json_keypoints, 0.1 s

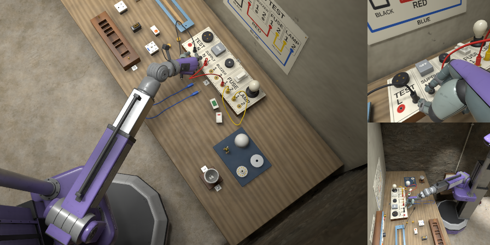R 698 480 75, 34 67 -66, 86 -51 -7, 0, tips 17 34 122, 16 66 123, 7 33 74, -7 29 67, -18 30 58. Base. Camera 478 -189 1391, 6 29 -96, 93 -37 -6
{"arm": {"points": [657.6, 400.1, 155.2, 689.7, 485.1, 76.2, 707.1, 474.8, 74.7], "thumb": [17.2, 34.1, 121.8], "index": [16.2, 66.0, 122.7], "middle": [7.2, 32.8, 73.8], "ring": [-7.4, 29.2, 66.6], "little": [-17.6, 30.4, 57.8]}, "base": [0.0, 0.0, 0.000]}

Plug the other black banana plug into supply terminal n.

{"arm": {"points": [659.3, 405.7, 177.8, 680.9, 479.9, 85.3, 701.4, 468.3, 83.7], "thumb": [15.9, 31.0, 121.7], "index": [15.2, 65.2, 122.7], "middle": [6.2, 34.5, 79.8], "ring": [-8.5, 30.6, 73.3], "little": [-17.5, 31.0, 64.9]}, "base": [0.2, 0.1, 0.000]}
